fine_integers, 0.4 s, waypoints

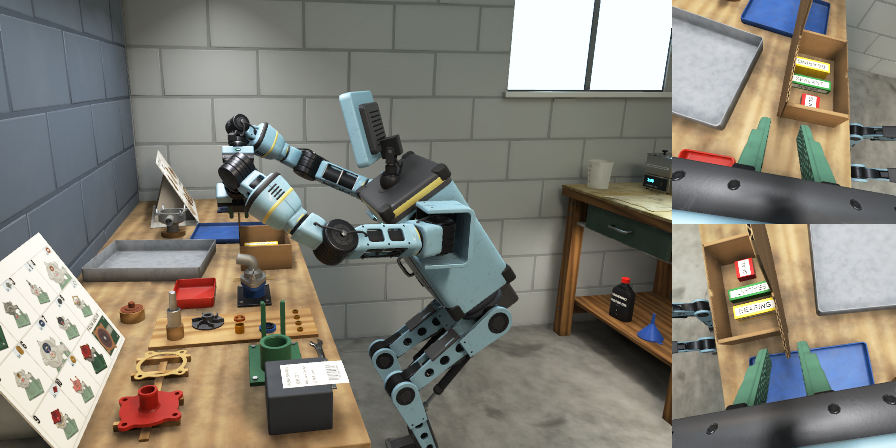R 638 -264 235, 2 47 -88, 100 -1 2, 31. L 643 138 212, -1 -71 -71, -100 2 -1, 31. Base. Camera 645 1644 578, -18 -95 -26, -98 18 1
63825,-26399,23544,-19587,-19499,-5105,3087,64267,13769,21165,17432,-17797,7286,3101,0,0,0

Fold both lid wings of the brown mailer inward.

63908,-25506,22044,-19603,-19447,-4954,1887,64118,12202,19690,17475,-17877,7278,2801,-1,11,1
